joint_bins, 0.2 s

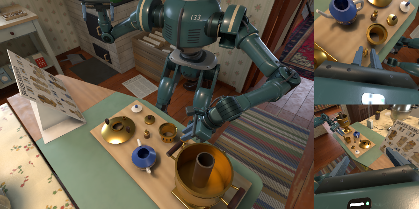R joints 10 58 64 133 -67 103 -3, 286 -346 362, 72 52 -46, 63 -77 13, 110. L joints 64 50 -60 87 -82 74 -47, 533 200 95, 12 -56 -82, -98 -22 1, 22. Torso joints 318. Base. Camera 930 323 672, -60 -36 -71, -47 88 -4

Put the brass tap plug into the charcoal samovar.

128 128 128 128 128 128 128 255 123 128 127 128 126 122 126 52 128 128 128 128
